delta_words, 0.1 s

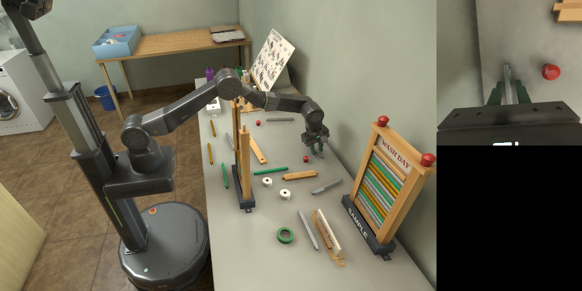R 392 795 919, 25 97 7, -93 25 -25, 28. Base. Camera 814, -6 62 78, 100 9 0

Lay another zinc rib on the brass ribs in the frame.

R right 0 close 28 B500500500
